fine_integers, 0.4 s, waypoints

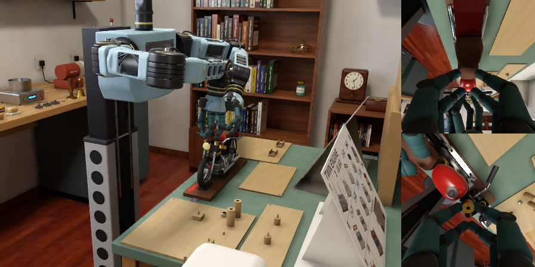R 327 -76 979, -9 -10 -99, 76 -65 0, 16, tips 18 -15 131, 19 17 131, -19 6 128, -19 -6 128. L 339 46 972, 1 -62 -79, 100 1 1, 22, tips 18 19 130, 19 -20 130, -19 -13 128, -19 13 128. Base. Camera 803 -1242 1370, -38 88 -29, 91 40 2
32702,-7630,97878,27971,12946,-1888,1573,1845,-1543,13062,1857,1650,13102,-1857,609,12754,-1857,-586,12777,33856,4560,97163,18316,18359,-6255,2238,1844,1871,12983,1857,-1987,12993,-1857,-1282,12839,-1857,1294,12837,0,0,0

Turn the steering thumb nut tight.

33945,-8016,97847,21215,21766,-1462,3348,1847,-2604,13069,1857,2356,13109,-1857,2118,13051,-1857,-2102,13078,33822,4567,96593,18310,18373,-6302,691,1830,1460,12922,1657,-1394,12935,-1857,-1245,12830,-1857,1245,12816,-16,-4,0
